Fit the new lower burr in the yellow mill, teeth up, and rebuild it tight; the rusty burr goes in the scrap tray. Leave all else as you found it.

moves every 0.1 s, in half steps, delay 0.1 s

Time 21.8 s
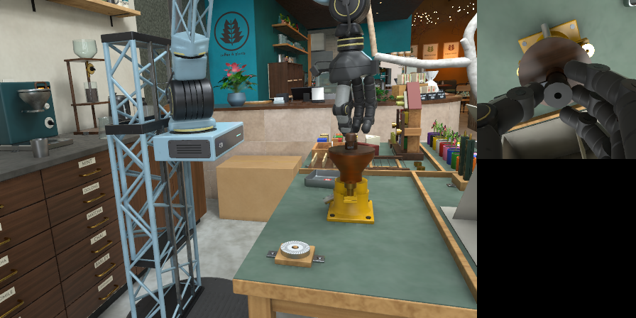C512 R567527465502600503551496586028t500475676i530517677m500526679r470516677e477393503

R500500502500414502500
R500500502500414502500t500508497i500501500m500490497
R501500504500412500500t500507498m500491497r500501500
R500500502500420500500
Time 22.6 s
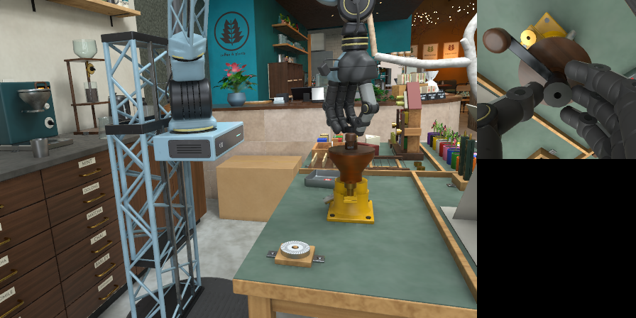C512 R567527465499600504461496592028t500474676i530517677m500526679r470516677e474397494

Rt500508498m500492498
Rt500502500i500501500m500498500r500501500
R498500502500504502500t500499500m500501500
R498502502500506500500i500502500r500502500
R498502500500510500500t500499500i500502500m500501500r500502500
R498500500500524500500i500502500m500501500r500502500
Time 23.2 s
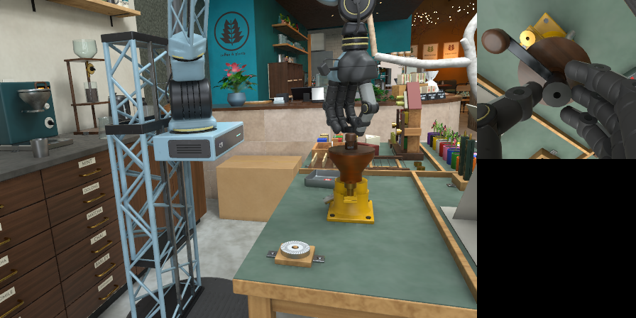C512 R567527465499600504464496593031t500472676i530518677m500527679r470517677e475396494

R500500500500542500500t500497500i500504500m500504500r500504500
R500500502500564500500t500493499i500510500m500506499r500510500
R498500500500578500500t500489499i500513501m500508499r500514501
R498498500500584500500t500493499m500505499r500512501
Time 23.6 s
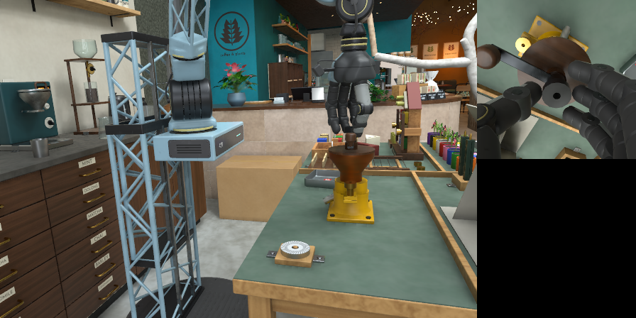C512 R567527465500600504499496600039t500468676i530525677m500531678r470523677e477395499

R498500500500584500500t500497500i500506501m500501500
R498500500500584500500
R498498500500584500500t500501500
R498498500500584500500i500501500
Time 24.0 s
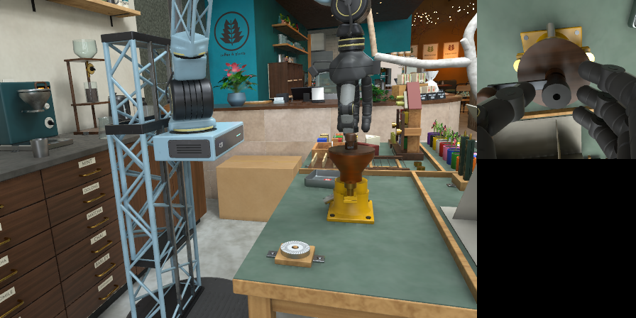C512 R566527465502600503552496586047t500463676i530532678m500534678r470533678e478393504

R498500502500584500500e505494522
R500500502500586500500
R500500500500586500500
R500500502500584500500
